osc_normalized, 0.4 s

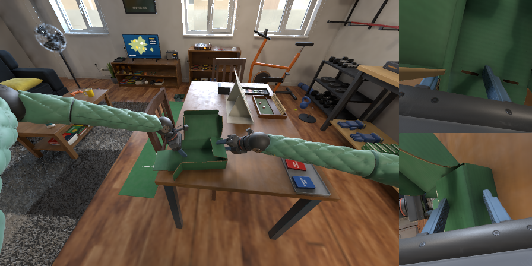R 695 -126 83, 50 61 -61, 2 -72 -69, 59. L 721 83 18, 5 -44 -90, -100 -7 -2, 62. Base. Head 0 40. Camera 146 -1 642, 76 0 -65, 0 -100 0

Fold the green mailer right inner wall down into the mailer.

[-0.004, 0.021, -0.106, -0.411, -0.027, -0.003, 0.15, 0.000, 0.000, 0.000, 0.000, 0.000, 0.000, -0.12, 0.000, 0.000, 0.000, 0.000, 0.000]
